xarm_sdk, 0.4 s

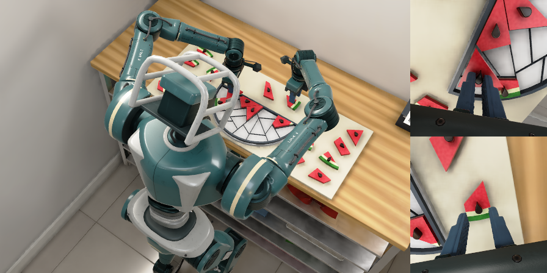R 589 -90 64, 0 1 -100, 100 -5 0, 30. L 475 118 76, -1 -1 -100, -97 -23 1, 11. Base. Camera -519 -471 1521, 44 32 -84, 58 -81 0
right.set_servo_cartesian([588.5, -90.2, 63.7, -180.0, -0.4, 87.1])
right.set_gripper_position(233)
left.set_servo_cartesian([474.8, 118.5, 76.1, 179.4, -0.3, -76.7])
left.set_gripper_position(86)
base.move(0.0, 0.0, 0.0)

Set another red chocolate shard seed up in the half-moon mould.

right.set_servo_cartesian([588.8, -89.4, 47.7, -180.1, -0.3, 87.0])
left.set_servo_cartesian([474.7, 118.4, 62.2, 179.3, -0.3, -76.8])
left.set_gripper_position(63)
